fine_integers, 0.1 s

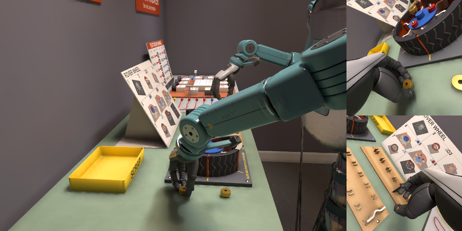R 381 -374 108, 0 0 -100, 94 34 0, 24, tips 15 27 124, 24 66 125, 6 66 125. L 491 216 6, -1 0 -100, -57 82 0, 23, tips 14 -28 124, 24 -65 126, 6 -66 126. Base. Camera 421 888 387, 13 -95 -27, -99 -13 -2
38101,-37434,10834,-18062,-25681,25,2397,1451,2717,12393,2360,6594,12497,613,6634,12492,49095,21578,582,9354,-29919,-30,2274,1407,-2785,12423,2430,-6515,12565,622,-6603,12557,0,0,0

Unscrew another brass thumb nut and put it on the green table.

38103,-37436,10836,-18062,-25682,27,2404,1460,2703,12396,2360,6616,12503,608,6619,12475,49111,21603,551,9354,-29919,-29,2983,1507,-2485,12423,2429,-6927,12566,622,-6933,12555,9,-1,0
